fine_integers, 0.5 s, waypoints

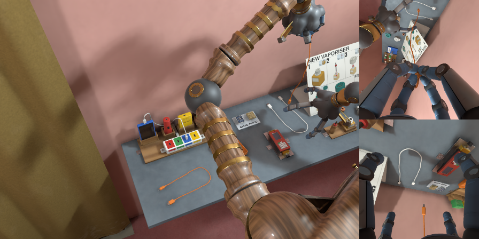R 532 -409 166, 48 11 -87, 43 83 35, 195, tips 0 -108 179, 108 0 179, 0 108 180, -108 0 179. L 618 -352 584, 11 -49 -87, 55 76 -36, 3, tips 0 10 178, 16 0 178, 0 -12 178, -13 0 178. Base. Camera -44 514 1425, 54 -27 -80, -51 -86 -6
53197,-40921,16577,7261,25652,3452,19540,0,-10810,17888,10794,14,17933,32,10843,17951,-10814,0,17919,61798,-35222,58401,7701,27067,-6629,267,0,1045,17769,1583,39,17845,29,-1183,17824,-1347,42,17809,0,0,0

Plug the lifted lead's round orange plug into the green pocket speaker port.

54702,-40321,17050,7241,25653,3463,16017,0,-9166,17903,8480,14,17907,32,8640,17931,-8485,-1,17894,61815,-35215,58385,7700,27068,-6632,0,0,-891,16426,-1469,-15,15722,6,1876,15623,1637,-55,15717,5,2,0
